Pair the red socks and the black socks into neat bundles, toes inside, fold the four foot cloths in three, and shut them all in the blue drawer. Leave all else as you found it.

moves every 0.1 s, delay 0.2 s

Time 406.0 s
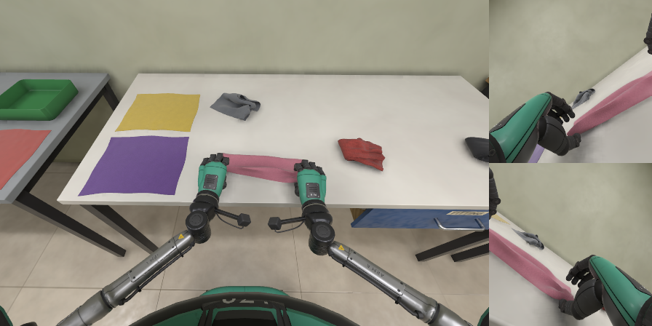C552 R542631338503571570503430571037t515518625i521570625m504570625r488569622l473572609e600591229 L484631342508571570491570429030t515476624i521431625m504431626r487431622l472428609e417600233 E500549

R501488492493498500500t500506499 L497489491493498501500
R502489493493498500500 L497489492493498501500
R501489494493498500500 L497489493493499501500
R501491495494498500500 L497491495494499501500
R500492497496498500500 L497492497496499500500
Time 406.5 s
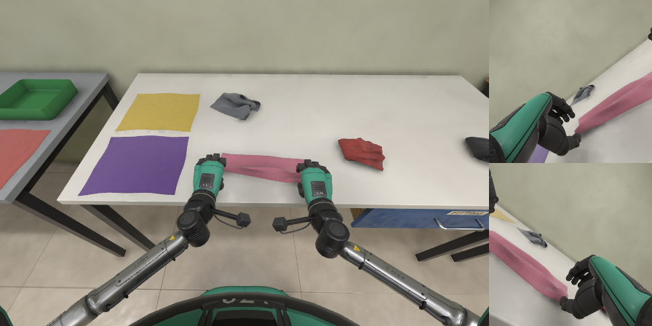C552 R543625334501579562501438579031t515524624i521570625m504570625r488569622l473572609e606586229 L482625336506579561493562422030t515476624i521431625m504431626r487431622l472428609e413598232 E500549

R500496498498499500500
L500498499499500500500
hold
hold
hold
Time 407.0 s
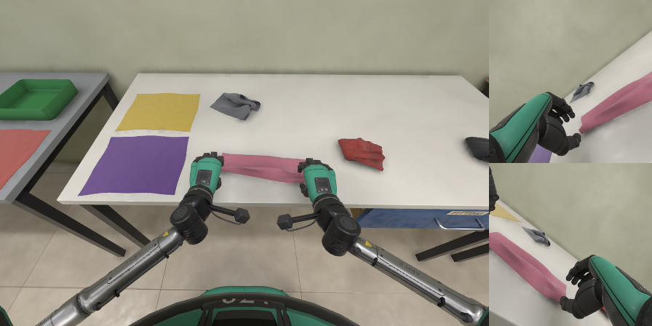C552 R543623332500582557499443582031t515524624i521570625m504570625r488569622l473572609e608584229 L481622335505582557493557418030t515476624i521431625m504431626r487431622l472428609e412597233 E500549

B499503500
B499510500
R499499500 B498517500
B497523500
B496530500
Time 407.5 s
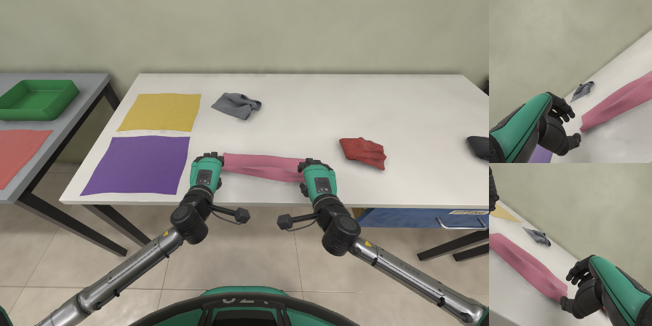C552 R542623332500582558500442582031t515524624i521570625m504570625r488569622l473572609e607584229 L481622335505582557493557418030t515476624i521431625m504431626r487431622l472428609e411597233 E500549

B495536500
B494541500
B494546500
B493550499
B493553499
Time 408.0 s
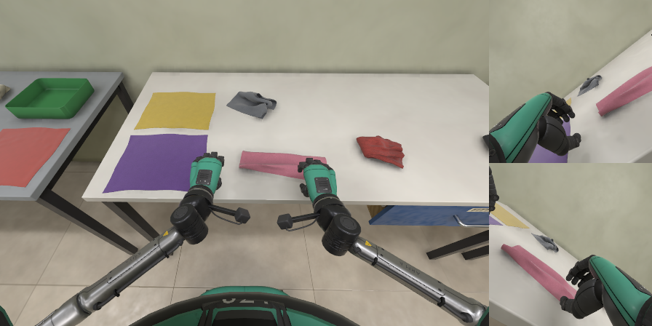C552 R542623332500582558500442582031t515524624i521570625m504570625r488569622l473572609e607584229 L481622335505582557493557418030t515476624i521431625m504431626r487431622l472428609e411597233 E500549

B493556500
B492557500
B492558500
B492557500
B493556500
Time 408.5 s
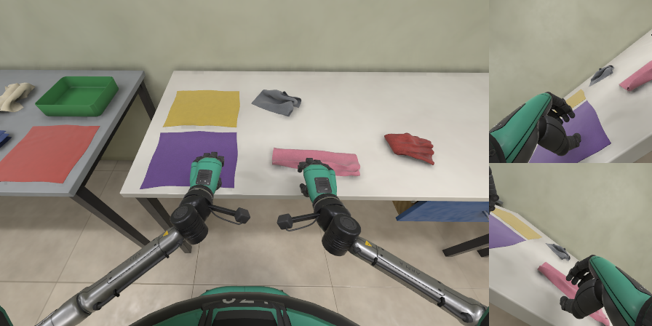C552 R543623332500582558500442582031t515524624i521570625m504570625r488569622l473572609e611584230 L481622335505582557493557418030t515476624i521431625m504431626r487431622l472428609e415597233 E500549

B493554499
B493551499
B493547500
B494542500
B495537500
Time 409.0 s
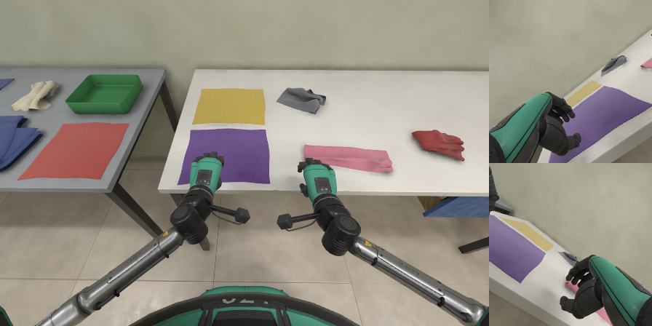C552 R543623332500582558499442582031t515524624i521570625m504570625r488569622l473572609e610584230 L482623335505582557493557418030t515476624i521431625m504431626r487431622l472428609e415597233 E500549

L501500501 B496532500
B497526500
B498518500
B498511500
hold
